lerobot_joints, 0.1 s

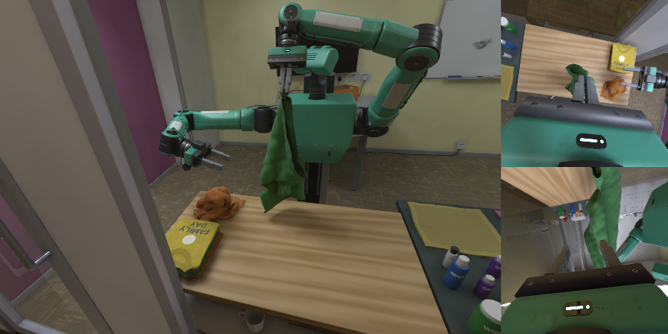R joints 101 78 -95 104 -18 67 -77, 514 -294 1086, 0 95 -30, -100 0 0, 60. L joints 138 7 -81 87 -73 101 -96, 456 -85 1317, 50 -1 -87, 0 -100 1, 4. Torso joints 541. Base. Camera 1183 34 1458, -83 -28 -48, -28 96 -7
{"right_j1.pos": 100.9, "right_j2.pos": 77.9, "right_j3.pos": -95.1, "right_j4.pos": 104.3, "right_j5.pos": -18.1, "right_j6.pos": 66.5, "right_j7.pos": -76.8, "right_grip.pos": 55, "left_j1.pos": 138.0, "left_j2.pos": 6.6, "left_j3.pos": -81.1, "left_j4.pos": 87.0, "left_j5.pos": -72.5, "left_j6.pos": 100.9, "left_j7.pos": -95.9, "left_grip.pos": 3, "t1.pos": 541.3, "forward.pos": 0.0, "left.pos": 0.0, "turn_left.pos": 0.0}

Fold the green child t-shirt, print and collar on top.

{"right_j1.pos": 100.9, "right_j2.pos": 77.9, "right_j3.pos": -95.1, "right_j4.pos": 104.3, "right_j5.pos": -18.1, "right_j6.pos": 66.5, "right_j7.pos": -76.8, "right_grip.pos": 55, "left_j1.pos": 138.0, "left_j2.pos": 6.6, "left_j3.pos": -81.1, "left_j4.pos": 87.0, "left_j5.pos": -72.5, "left_j6.pos": 101.0, "left_j7.pos": -95.8, "left_grip.pos": 0, "t1.pos": 541.3, "forward.pos": 0.1, "left.pos": -0.1, "turn_left.pos": 0.0}
